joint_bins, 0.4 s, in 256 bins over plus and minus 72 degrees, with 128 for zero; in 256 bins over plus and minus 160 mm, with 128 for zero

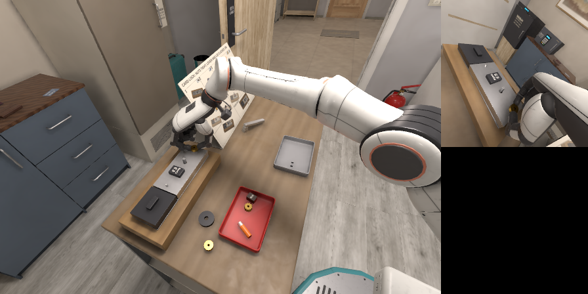R joints 18 46 52 12 73 -83, 818 -121 76, 0 0 -100, 82 57 0, 7, tips 24 45 154, 25 86 156, 9 61 100, -14 57 89, -30 57 80. Torso joints 385. Base. Camera 444 241 581, 41 -58 -70, -85 -53 -7

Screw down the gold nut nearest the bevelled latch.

125 116 147 125 101 165 0 128 132 126 129 124 126 128 128 124 128 129 124 128 129 125 128 128 128 128
